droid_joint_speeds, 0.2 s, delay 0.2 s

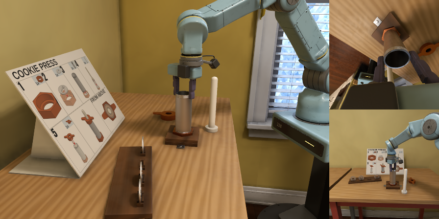R joints -16 40 -6 74 -18 79 -45, 644 129 1015, -1 0 -100, 54 -84 0, 50. Torso joints 502. Base. Camera 918 922 1256, -23 -92 -33, -97 24 0

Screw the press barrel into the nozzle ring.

[-0.20, 0.20, -0.50, -0.29, 0.28, 0.27, 1.74, 0.44, 0.000, 0.000, 0.000, 0.00]
